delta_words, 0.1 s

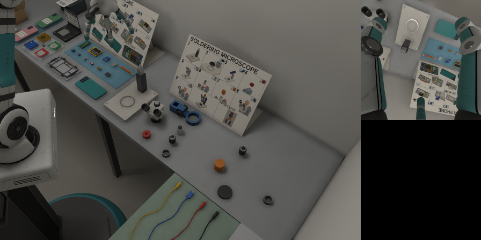R -268 774 1055, 0 100 0, -26 0 97, 158, tips 0 -90 147, 85 -28 147, 53 73 147, -53 73 147, -85 -28 147. Base. Camera 1930, 1 79 62, 100 -2 0

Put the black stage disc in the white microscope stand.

R down 26 near 1 tipaway 0 B500500500
